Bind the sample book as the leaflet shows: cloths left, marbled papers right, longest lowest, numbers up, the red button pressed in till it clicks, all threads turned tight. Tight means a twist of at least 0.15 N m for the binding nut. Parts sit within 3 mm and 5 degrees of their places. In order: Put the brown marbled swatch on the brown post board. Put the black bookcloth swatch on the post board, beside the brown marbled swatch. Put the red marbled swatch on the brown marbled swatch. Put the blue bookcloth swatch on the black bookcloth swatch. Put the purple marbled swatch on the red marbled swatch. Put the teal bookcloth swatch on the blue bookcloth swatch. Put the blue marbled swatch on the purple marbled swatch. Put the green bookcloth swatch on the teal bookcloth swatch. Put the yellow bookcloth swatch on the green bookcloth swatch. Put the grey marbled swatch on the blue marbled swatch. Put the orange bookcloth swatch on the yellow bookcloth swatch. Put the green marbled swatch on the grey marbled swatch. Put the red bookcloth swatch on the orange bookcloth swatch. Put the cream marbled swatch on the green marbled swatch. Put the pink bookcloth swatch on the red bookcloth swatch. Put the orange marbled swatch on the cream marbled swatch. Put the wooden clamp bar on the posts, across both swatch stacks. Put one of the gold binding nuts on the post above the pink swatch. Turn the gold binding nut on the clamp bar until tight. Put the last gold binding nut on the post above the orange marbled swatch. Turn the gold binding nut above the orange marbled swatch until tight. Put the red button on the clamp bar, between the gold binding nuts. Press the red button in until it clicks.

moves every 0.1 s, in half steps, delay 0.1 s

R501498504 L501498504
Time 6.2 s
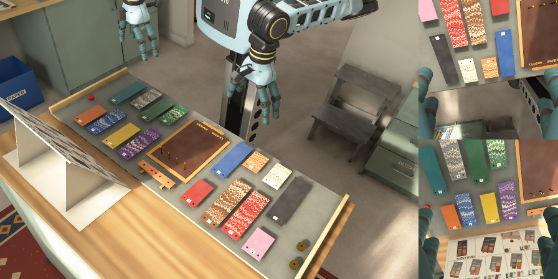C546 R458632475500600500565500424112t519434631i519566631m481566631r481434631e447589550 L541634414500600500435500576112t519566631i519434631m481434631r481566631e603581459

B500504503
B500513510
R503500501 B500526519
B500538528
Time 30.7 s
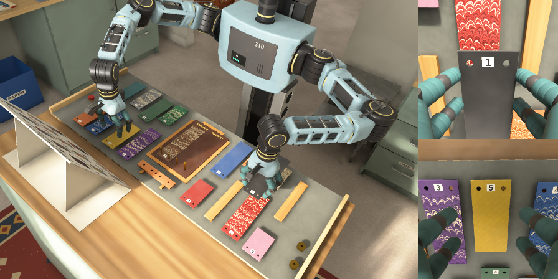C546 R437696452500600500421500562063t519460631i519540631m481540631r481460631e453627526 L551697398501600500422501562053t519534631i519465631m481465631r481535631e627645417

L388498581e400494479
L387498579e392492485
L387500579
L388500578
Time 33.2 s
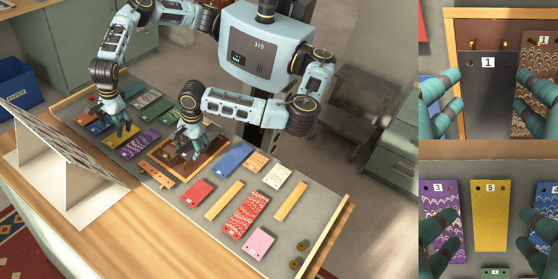C546 R437696452500600500421500562063t519460631i519540631m481540631r481460631e453627526 L502700433500600500422500562053t519534631i519465631m481465631r481535631e577646418

L490498485
L489500483
L491504487
L496506493
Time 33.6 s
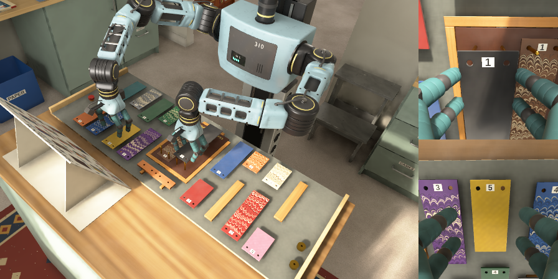C546 R437696452500600500421500562063t519460631i519540631m481540631r481460631e453627526 L500700430501600500422500562053t519534631i519465631m481465631r481535631e576646419

L499508498
L501510502
L501512502
hold
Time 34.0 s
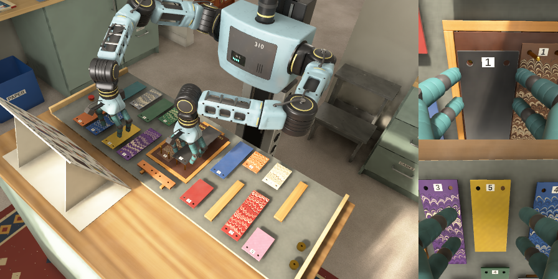C546 R437696452500600500421500562063t519460631i519540631m481540631r481460631e453627526 L499701430501600500422500562053t519534631i519465631m481465631r481535631e575646419

L503504501
hold
hold
hold
L501502502
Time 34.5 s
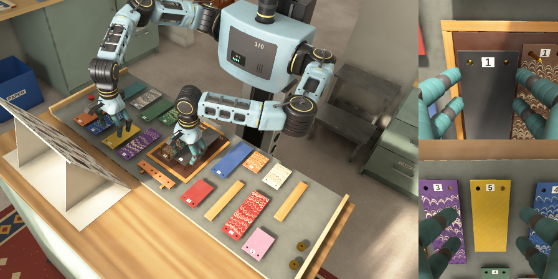C546 R437696452500600500421500562063t519460631i519540631m481540631r481460631e453627526 L499702430500600500422500562053t519534631i519465631m481465631r481535631e575647419

L501504502
L501510502
L503514501
L503522501
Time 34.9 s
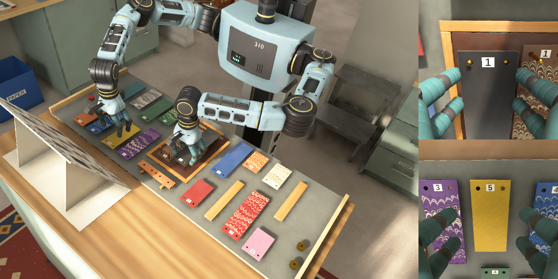C546 R437696452500600500421500562063t519460631i519540631m481540631r481460631e453627526 L499704430500600500422500562053t519534631i519465631m481465631r481535631e575647419

L503528501
L503528501
L503522501t500494499i500510499m500510499r500491499
L503512501t500498500i500503500m500503500r500497500
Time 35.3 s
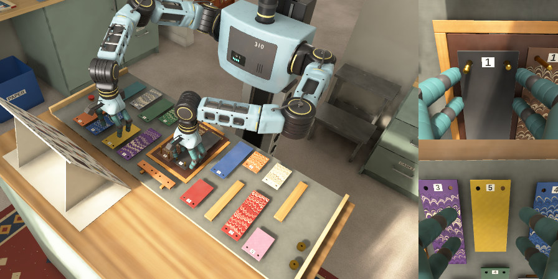C546 R437696452500600500421500562063t519460631i519540631m481540631r481460631e453627526 L499708430501600500422500562053t519534631i519465631m481465631r481535631e575649419

Lt500501500i500499500m500499500r500501500
L501498502t500503500i500497500m500497500r500503500
L501492502t500501500i500499500m500499500r500501500
L501476502t500502500i500498500m500498500r500502500
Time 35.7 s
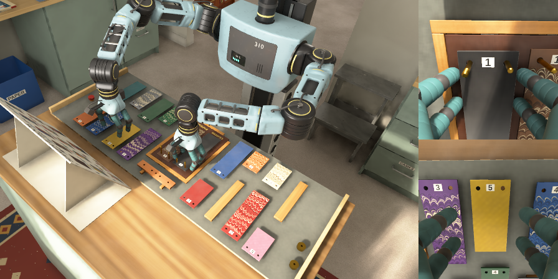C546 R437696452500600500421500562063t519460631i519540631m481540631r481460631e453627526 L499709430500600500422500562058t519537631i519463631m481463631r481537631e575650419

L504456499t500503500i500497500m500497500r500503500
L513432484
L527422465
L548440438
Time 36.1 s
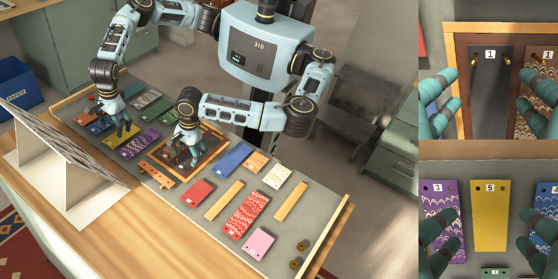C546 R437696452500600500421500562063t519460631i519540631m481540631r481460631e453627526 L500702428500600500422500562062t519539631i519461631m481461631r481539631e576647419

L563468413
L573492397
L577500392
L577500392
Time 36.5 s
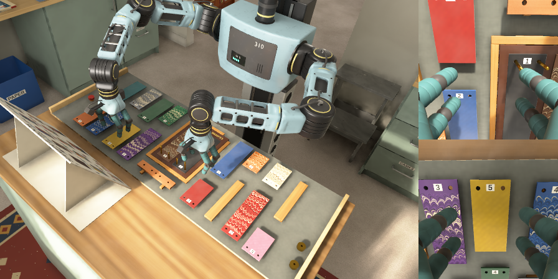C546 R437696452500600500421500562063t519460631i519540631m481540631r481460631e453627526 L510696414500600500422500562063t519539631i519460631m481460631r481540631e585644416

L576500393
L577500395
L577502395
L575504398
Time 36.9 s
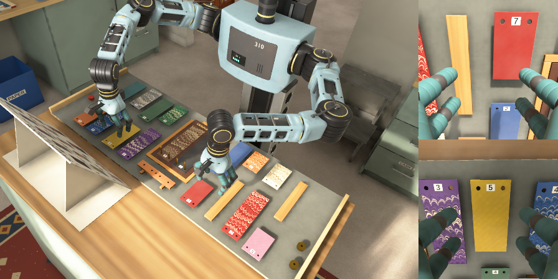C546 R437696452500600500421500562063t519460631i519540631m481540631r481460631e453627526 L522696396500600500422500562063t519539631i519460631m481460631r481540631e596645413

L569506405
L559512418
L550520431
L540524445
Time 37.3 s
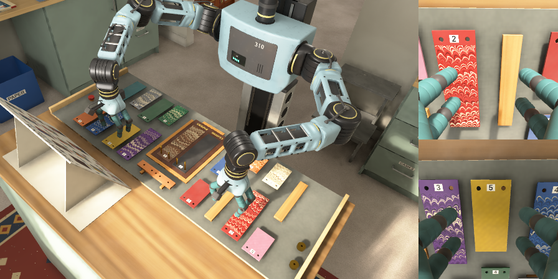C546 R437696452500600500421500562063t519460631i519540631m481540631r481460631e453627526 L533698380500600501422500562063t519539631i519460631m481460631r481540631e602645413

L532524458
L524520470
L517514482
L509508492
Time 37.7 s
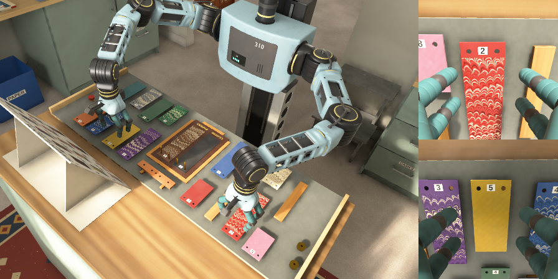C546 R437696452500600500421500562063t519460631i519540631m481540631r481460631e453627526 L538702372500600501422500562063t519539631i519460631m481460631r481540631e603647413

hold
hold
L501498502
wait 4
L499498503
hold
hold
L499510503
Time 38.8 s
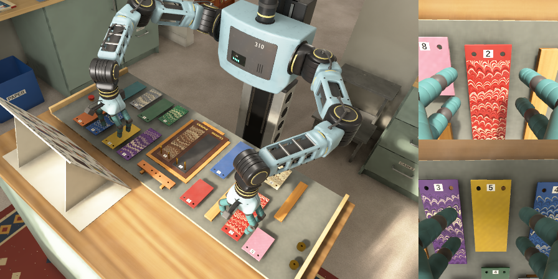C546 R437696452500600500421500562063t519460631i519540631m481540631r481460631e453627526 L539703371500600500422500562063t519539631i519460631m481460631r481540631e603647413

L499522503500498500500e497502502
L499534503
L502538503500496500500
L502536503
